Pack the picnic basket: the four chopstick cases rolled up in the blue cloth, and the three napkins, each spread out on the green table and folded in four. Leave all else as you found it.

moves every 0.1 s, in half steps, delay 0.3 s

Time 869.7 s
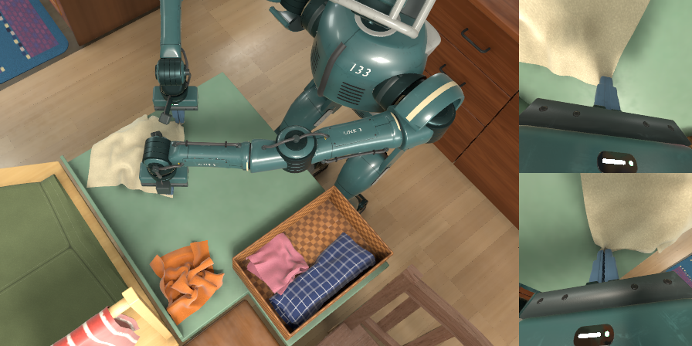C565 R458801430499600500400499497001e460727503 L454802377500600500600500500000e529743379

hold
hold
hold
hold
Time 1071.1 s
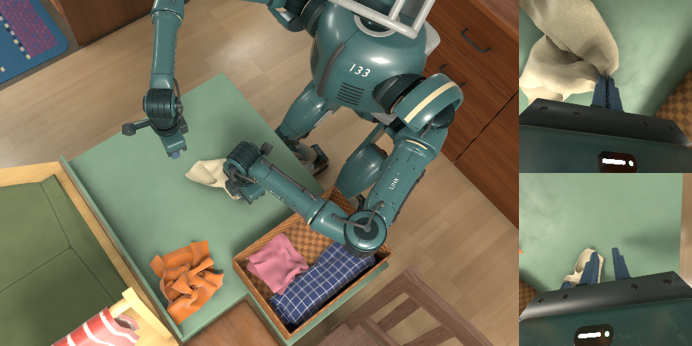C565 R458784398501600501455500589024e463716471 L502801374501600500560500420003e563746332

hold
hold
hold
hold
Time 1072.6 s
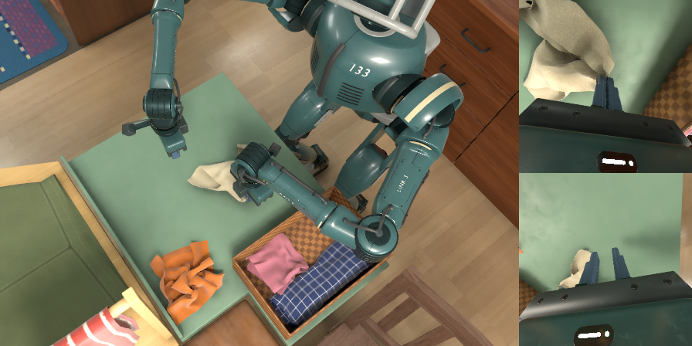C565 R458784398501600501455500589024e463716471 L507797371499600500560500420002e568744329

L519496494
L515498496
L510498497
hold
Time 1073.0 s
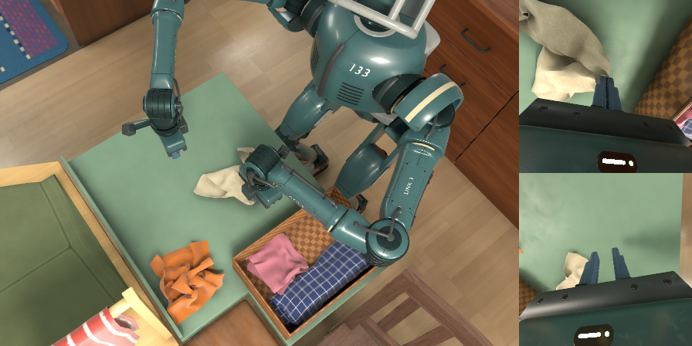C565 R458784398501600501455500589024e463716471 L512796369499600500560500420002e573744326

hold
hold
R502502497500496500500
R508504493500492500500 L503502500
R513508485500486500500 L504502501
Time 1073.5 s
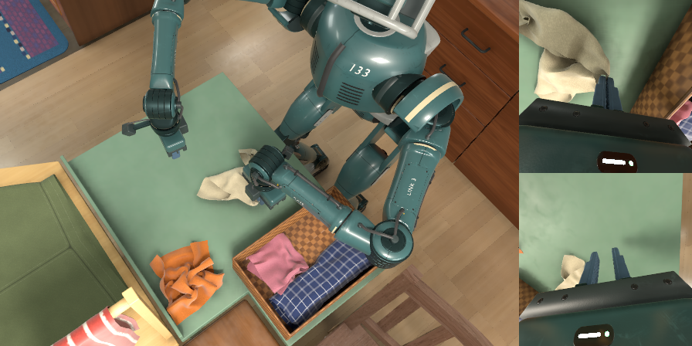C565 R458784398501600501455500589024e463716471 L514795369500600500560500420002e575743325

R520512480498478499500 L504500501
R523514475498472499500 L506500502
R527516473499470502500 L507500500
R528516471499470502500 L507500500
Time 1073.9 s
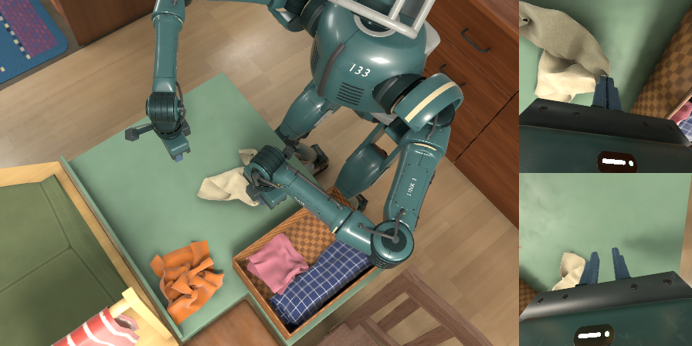C565 R460785395501600501448500585024e463716469 L514796369500600500560500420002e575744325

R528516471500470500503 L507500500
R527518470500470500500 L508500503
R527518470500470500500 L509500502
R527516473498470499500 L507500500
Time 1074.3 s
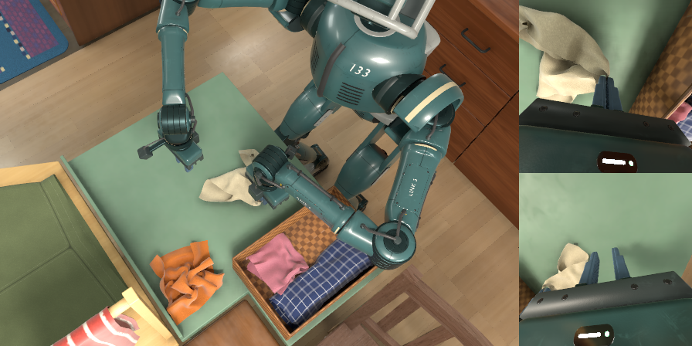C565 R465788390500600500432500573024e464719464 L515796369500600500560500420002e576744325

R528518471498468499500 L507500500
R527518470499468502500 L506500502
R528516471500470500500 L506500502
R526514475500472500503 L507500500
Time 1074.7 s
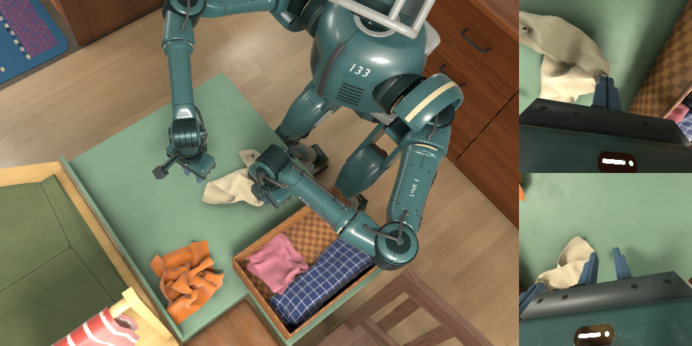C565 R472792383501600500415501553027e466722457 L517796369500600500560500420002e577744324

R521512478500478500500 L507500500
R515510483500484500500
R510506490500490500500 L502500501
R502502497497496500500
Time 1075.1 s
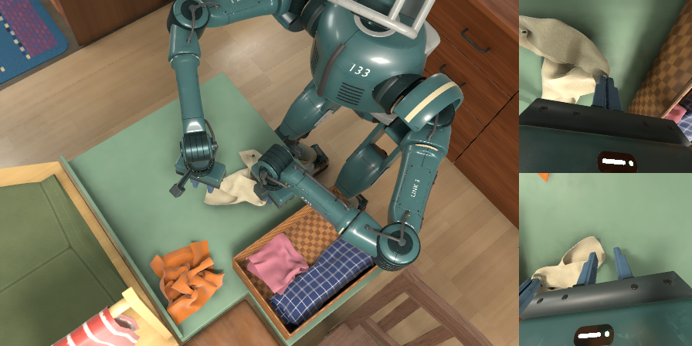C565 R478796378501600501406500534030e469725451 L519796370500600500560500420002e578744324

hold
R500500500500500500500
hold
R500500500
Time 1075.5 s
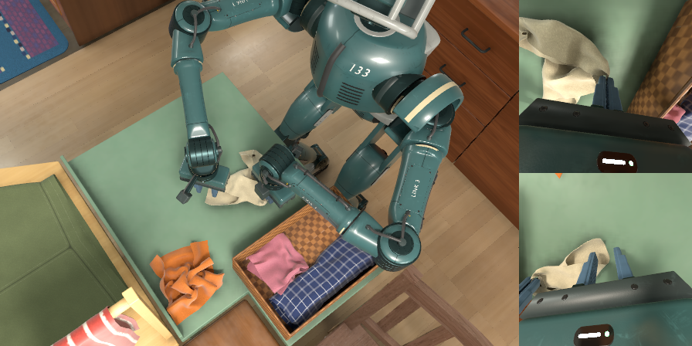C565 R479797376500600500404500528030e470726448 L519796370500600500560500420002e578744324

R500500500
R504502498500498500500
R509502494500494500500
R517504490500490500500
R522506487500486500500
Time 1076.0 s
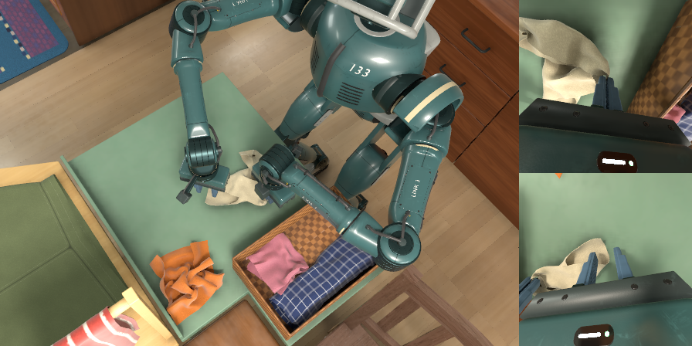C565 R479797376501600500404500528030e470726448 L519796370500600500560500420002e578744324

R518506489500488500500
R512504491500492500500
hold
hold
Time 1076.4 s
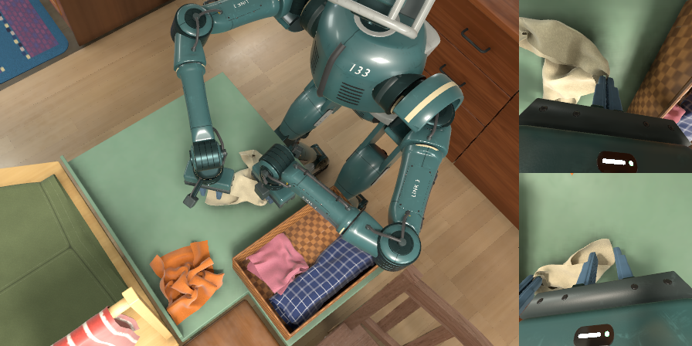C565 R483798374500600500402500521030e471727446 L519796370500600500560500420002e578744324

hold
R500504500
R500514500
R500520500
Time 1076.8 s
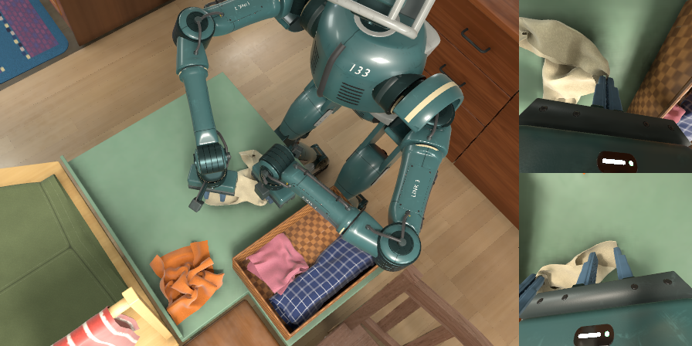C565 R484798373500600500401500517030e472727445 L519796370500600500560500420002e578744324

R500522500
R500520500
R500522500
R502522501
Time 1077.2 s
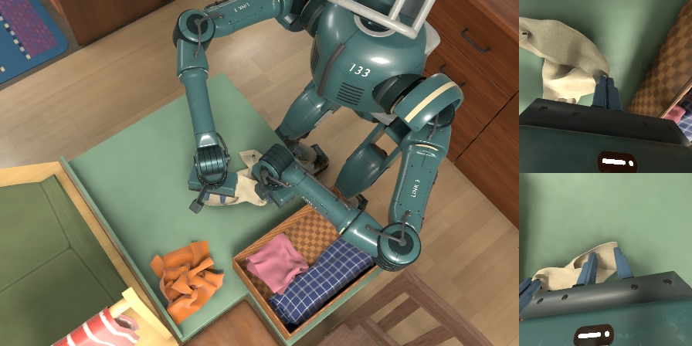C565 R484801373501600500401501517030e472728444 L519796370500600500560500420002e578744324

R502518501500500500500
R502514501
R500510500
hold
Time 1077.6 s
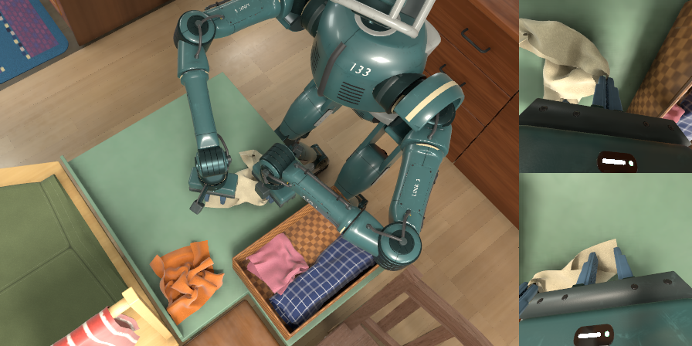C565 R484803373500600500402500517030e472729444 L519795370499600500560500420002e578744324

R502508501
hold
hold
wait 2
R500508500501500498495
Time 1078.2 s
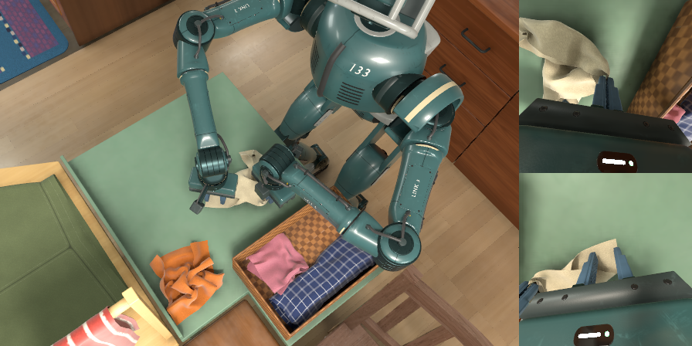C565 R484803373500600500402500517030e472729444 L519796370500600500560500420002e578744324

R502508501
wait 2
R502508501500500500496
hold
R502508501
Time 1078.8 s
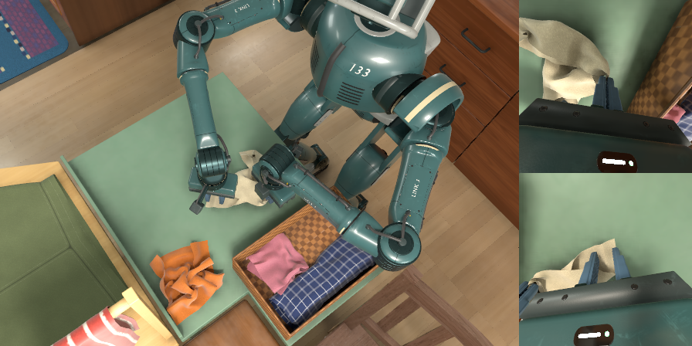C565 R484803373500600500402500517025e472729444 L519796370500600500560500420002e578744324

hold
R502508501501500498495
hold
hold
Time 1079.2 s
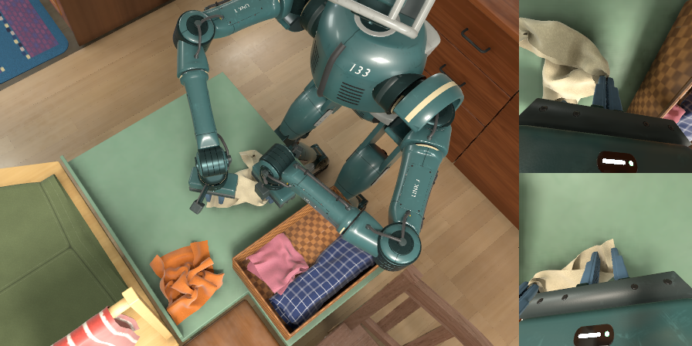C565 R484803373500600500402500518022e472729444 L519796370500600500560500420002e578744324

hold
R502508501500500500496
hold
R502508501
hold
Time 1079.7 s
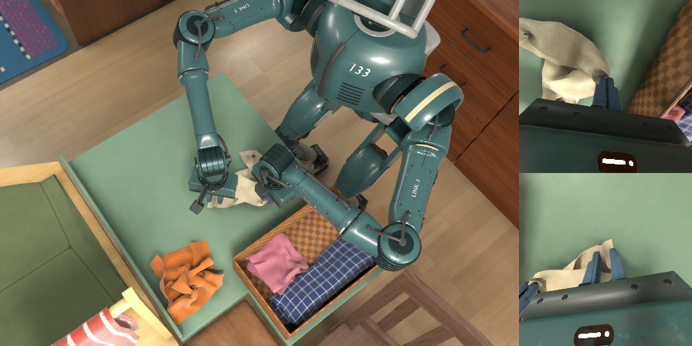C565 R484803373500600500402500518017e472729444 L519796370500600500560500420002e578744324

R503508502501498498496
hold
hold
hold
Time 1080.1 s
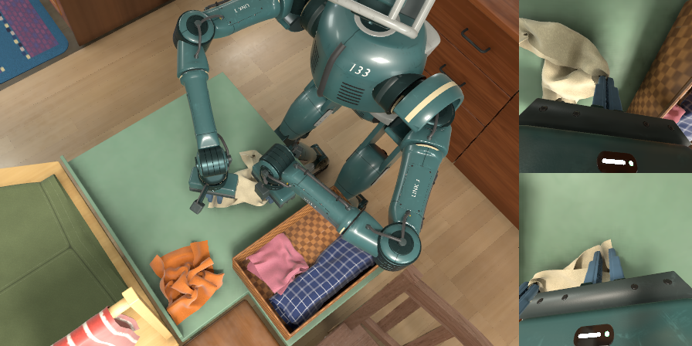C565 R484803373500600500402500518009e472729444 L519796370500600500560500420002e578744324

R503510500501500498497
hold
R502508501500500500505
hold
R502508501500500500495
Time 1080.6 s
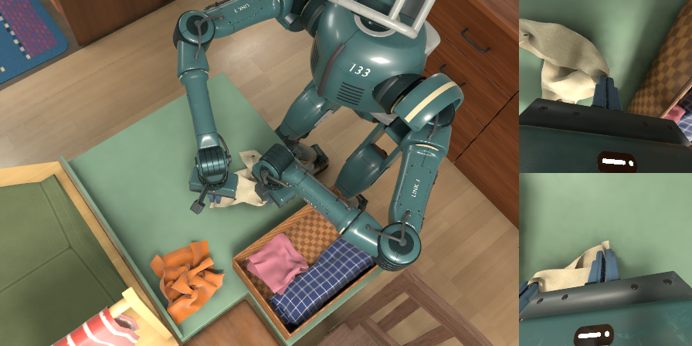C565 R485803372500600500401500517002e472729444 L519796370500600500560500420002e578744324

hold
hold
hold
hold
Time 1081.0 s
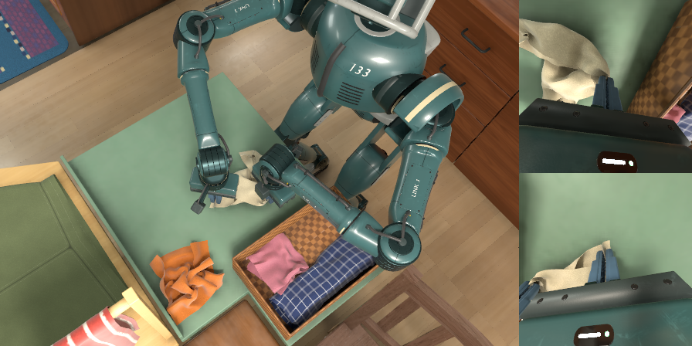C565 R485803372500600499402500517002e472729444 L519796370500600500560500420002e578744324

hold
hold
R502508501
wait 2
R500504503501502498500 L498498499
R497498508501504498500 L497494498
R491484513501510498500 L495488496
R484470515500514500500 L492482497
R481458516500518500500 L488474496e490478503
R480456520503518500500 L485470494
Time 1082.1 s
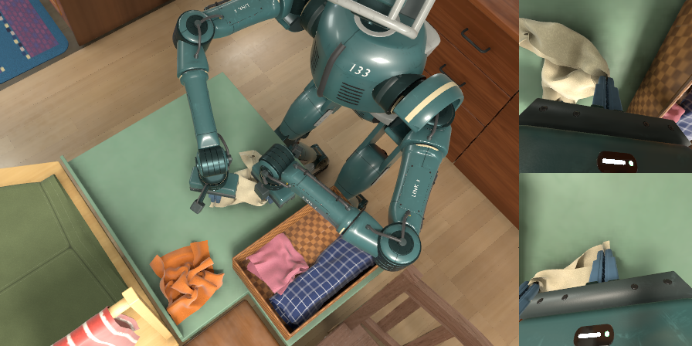C565 R484803373500600500402500519002e471729445 L519795370500600500560500420002e578743324

R479454522503518500500 L485468494
R477452521500520500500 L483466493
R477452518500520500500 L480464493
R480452517500520500500 L479462495
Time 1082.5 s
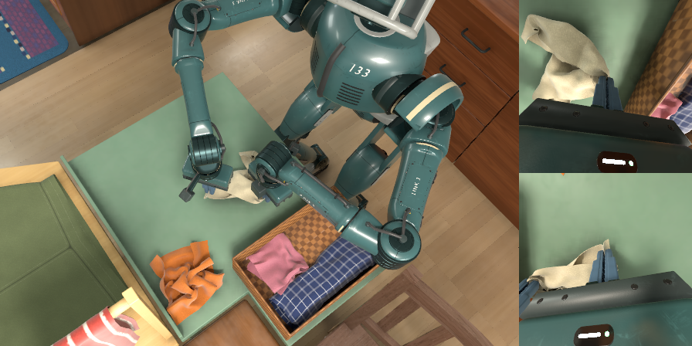C565 R481795377500600500405500531002e469725449 L516790369500600500560500420002e577740324

R480452517500518500500 L476458495
R480452517503518500500 L475456494
R478452516503518500500 L472454494
R479452515500518500500 L472454494
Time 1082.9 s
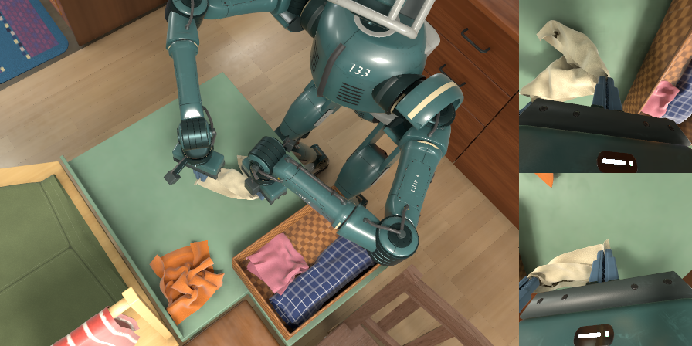C565 R476784381500600500410500544002e468719455 L513782367500600500560500420002e574736325

R481452516500518500500 L471452496
R481454516500516500500 L471454496
R479456515500514500500 L471454496e478472516
R479454515500514500500 L469454495e477456521
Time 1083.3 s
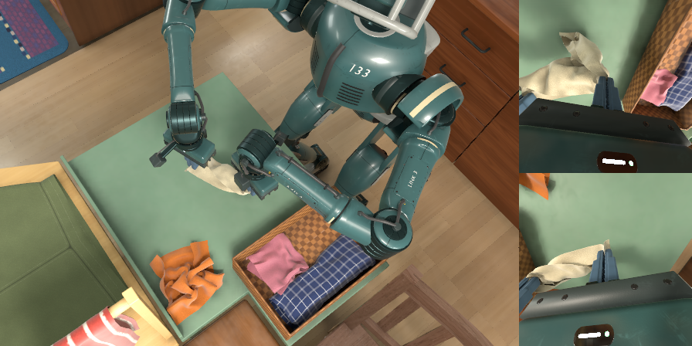C565 R471773384501600501417500556002e467714459 L507772366500600500560500420002e570732328

R481454516502514501500 L468456496e482452521
R479454515502514501500 L466456495e478462523
R478454516500514500500 L466458495e474470525
R478454516500512500500 L465458497e474466528
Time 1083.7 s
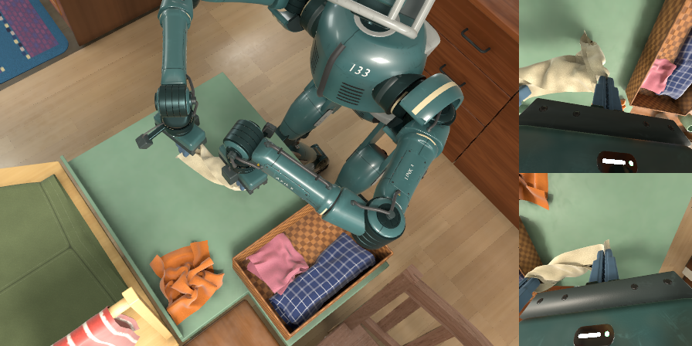C565 R467763388501600500424500565002e468710463 L500762365500600500560500420002e565725331

R478456516500510500500 L464458498e476460532
R478456516500510500500 L462458497e475466534
R478458516500512500500 L462460497e468476536
R477458515500510500500 L461462499e470480538
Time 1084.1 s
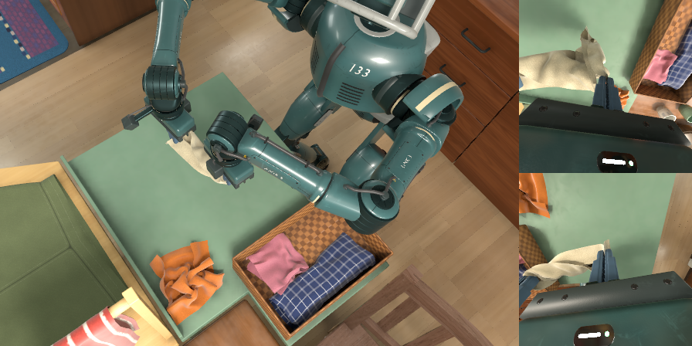C565 R463753391501600501431500572002e468706465 L493752364500600500560500420002e560717337

R479462515502508501500 L466466500
R483468513502506501500 L470470498
R490478507500504500500 L478480499
R492488504 L487488501
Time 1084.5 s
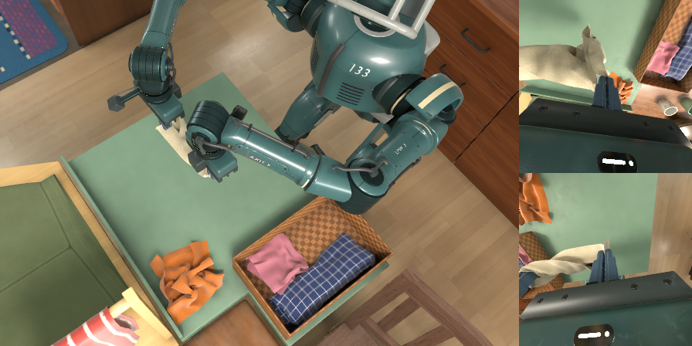C565 R458744395501600500437500577002e469703467 L485743364500600501560501420002e554711345

R496494502500502500500 L493494500498500499500
hold
hold
hold
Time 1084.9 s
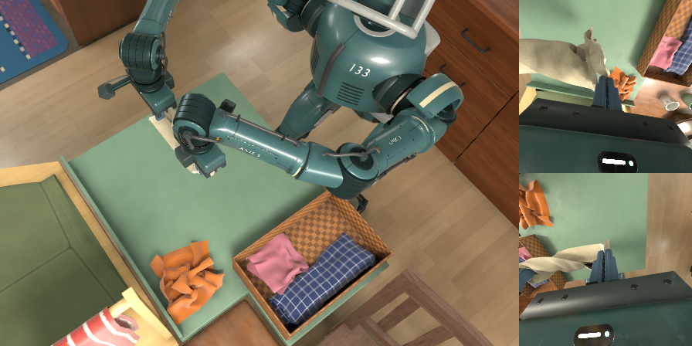C565 R455739396501600501439500579002e470701468 L480738364500600501560501420002e550709350

hold
R499502502
L501500498
R498500503 L502500497
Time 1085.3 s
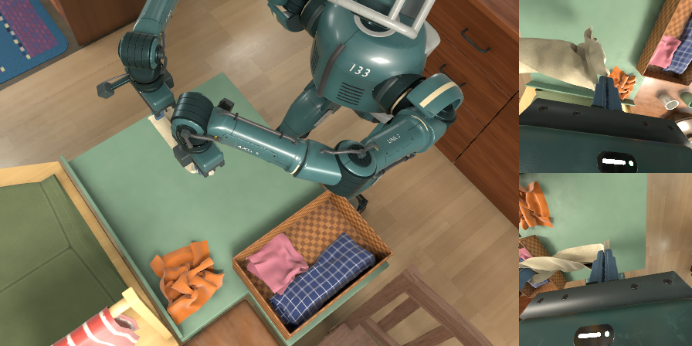C565 R455738396500600501440500580002e470701468 L480738364500600500560500420002e549709351

R496500505 L504500495
R495500506 L505500494
R495500506 L506500492
R495500506 L506500492
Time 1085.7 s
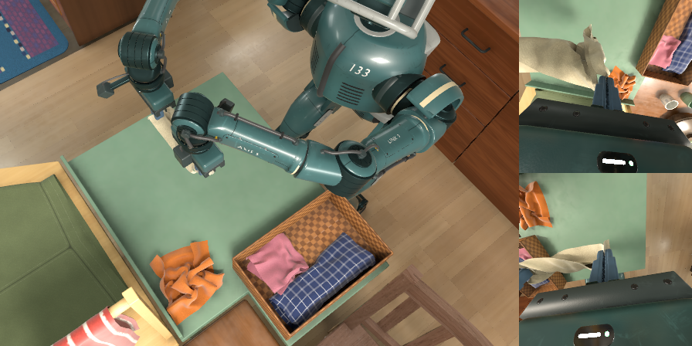C565 R455739397500600501440500580002e470701468 L480738363500600500560500420002e549709351

R500500500 L500500500
hold
hold
hold
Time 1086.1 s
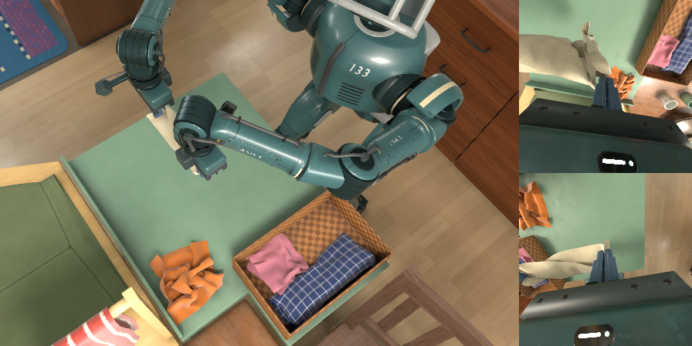C565 R454739398501600500440500580002e470701469 L481738362500600500560500420002e550709349

hold
hold
hold
hold
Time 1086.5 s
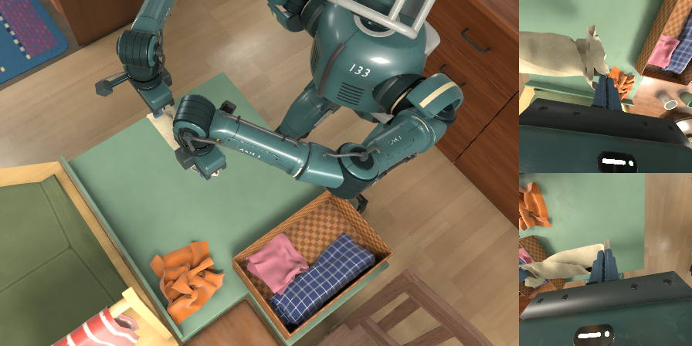C565 R454739398500600501440500580002e470701469 L481738362500600500560500420002e550709350

hold
hold
hold
hold
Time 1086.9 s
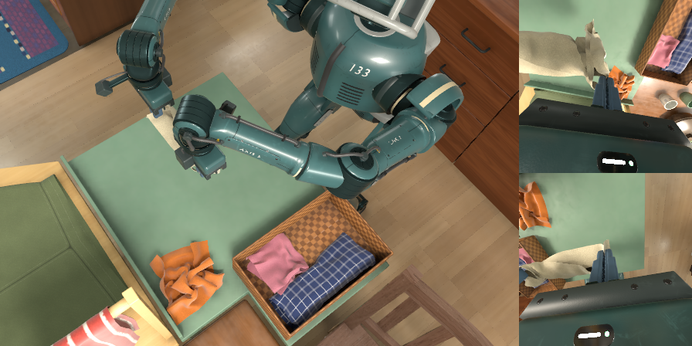C565 R454739398500600501440500580002e470701469 L481738362500600500560500420002e550709350

hold
hold
hold
hold
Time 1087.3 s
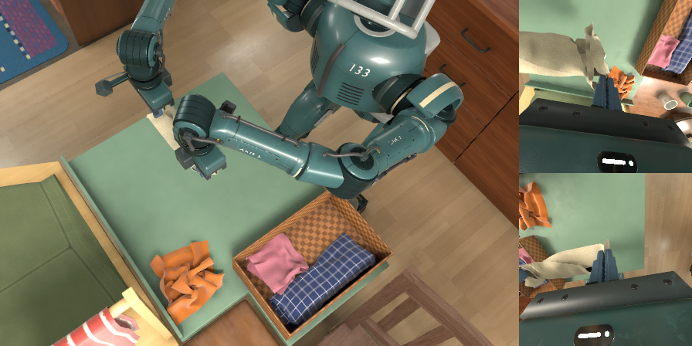C565 R454739398500600501440500580002e470701469 L481738362500600500560500420002e550709350

hold
hold
hold
hold
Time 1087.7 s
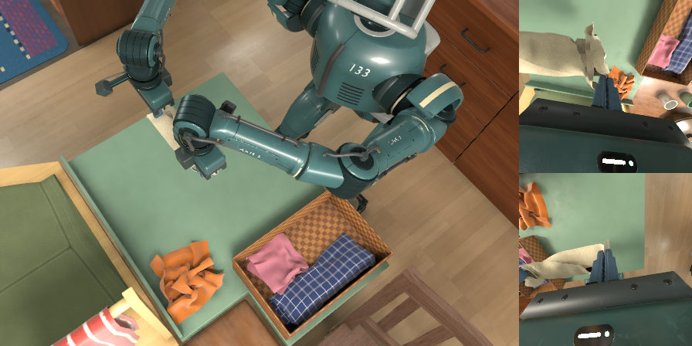C565 R454739398500600501440500580002e470701469 L481738362500600500560500420002e550709350

hold
hold
R517484517501500498500 L515484521501500498500e509482502
R537466537504500495500 L534468542505500496500e520458503
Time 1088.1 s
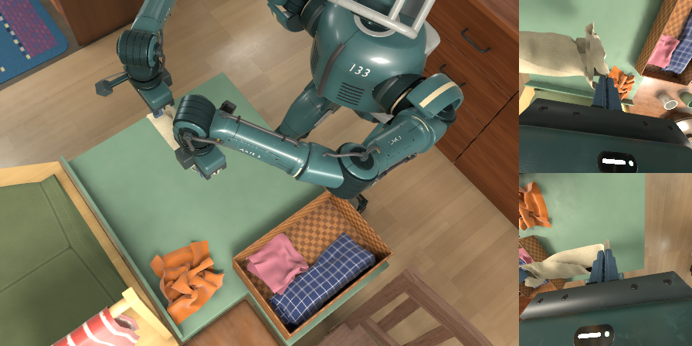C565 R454739398500600501440500580002e470701469 L481738362500600500560500420002e550709350

R555450553506500492500 L550452557508500493500e527448507
R565446557508500489500e514466542 L560446564508500489500e529446511
R565448557509500487500e521458543 L560448564509500487500e523456512
R558452553508500489500e528456540 L553452559508500489500e517470510
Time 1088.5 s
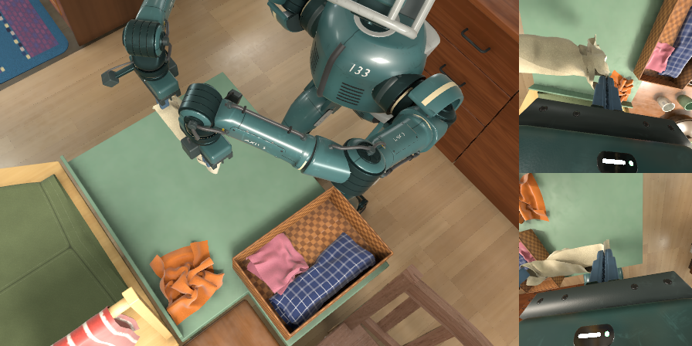C565 R459734403502600502440500580002e470699472 L485734368502600502560500420002e552705350

R543462539506502492500e523466529 L541462542506500492500e511480508
R518484516500502500500 L517486517500500500500e515480506
R458560469485500521500 L460560470485500521500e515498486
R402634428468500544500 L404634427468500544500e505528466
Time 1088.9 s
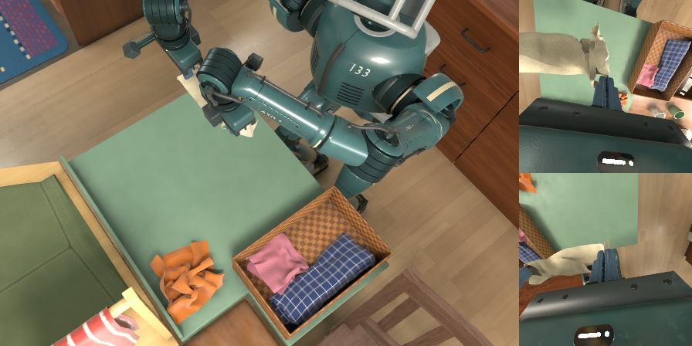C565 R472723415510599508440500580002e474691481 L497723382510599508560500420002e557695352

R396642426467500545500 L396642422467500545500e499540464
R442578457478498526500 L442580457480502527500
R511482505500500497500 L510484507503500500500
R589376565527502463500 L589374565529498464500e507460528
